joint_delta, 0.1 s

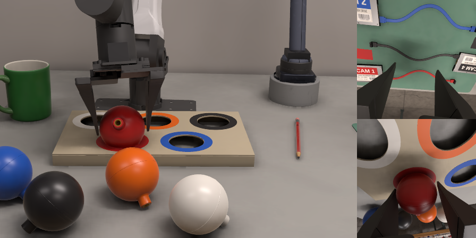R joints -10 -21 141 38 80 -17, 283 -319 43, 41 11 -91, -17 98 5, 75. L joints 2 27 72 83 92 -2, 399 295 120, -3 3 -100, 8 100 3, 75. Camera 1077 -225 354, -94 -1 -35, -2 100 2

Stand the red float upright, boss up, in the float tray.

R517563443555530533500
